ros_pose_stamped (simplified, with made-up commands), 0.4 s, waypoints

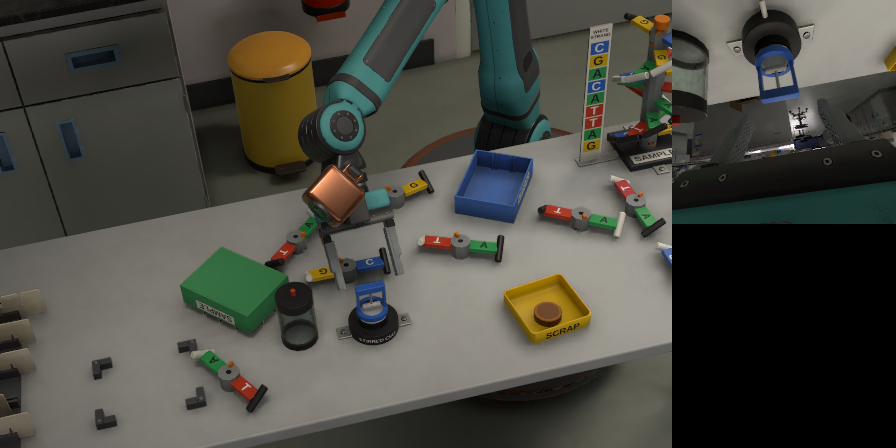R 811 -165 116, 62 32 -72, -46 89 0, 80. Camera 1972 111 1253, -73 -20 -65, -19 98 -9
pose: {position: {x: 0.8106, y: -0.1654, z: 0.1160}, orientation: {x: -0.219, y: 0.901, z: 0.088, w: 0.364}}
gripper: {position: 0.0799}

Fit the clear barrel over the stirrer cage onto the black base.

pose: {position: {x: 0.8196, y: -0.2008, z: 0.1315}, orientation: {x: -0.309, y: 0.922, z: 0.075, w: 0.221}}
gripper: {position: 0.0792}
